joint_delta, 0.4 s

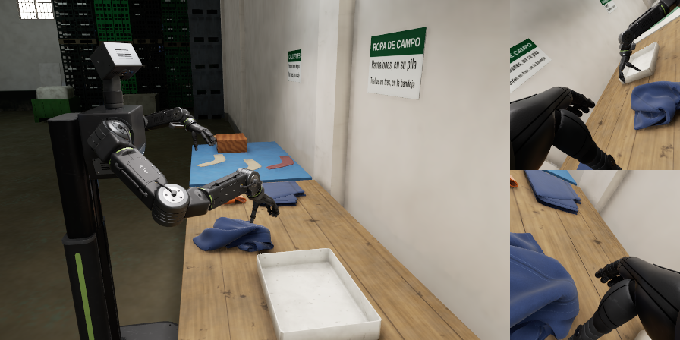R joints 46 41 -54 94 59 -58 8, 561 -145 935, -6 8 -100, 83 56 -1, 81, tips 13 -10 103, 18 89 104, 3 90 105, -11 90 102, -24 88 86. L joints 126 114 -118 140 103 -49 -21, 359 277 1121, 24 -25 -94, -67 66 -34, 81, tips 13 10 103, 18 -89 104, 3 -90 105, -11 -90 102, -24 -88 86. Torso joints 798. Base. Camera 363 -1360 1470, 14 95 -28, 99 -15 -1

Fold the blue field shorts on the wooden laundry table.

R587466390491516524454500t500500500 L500500501500501499500500
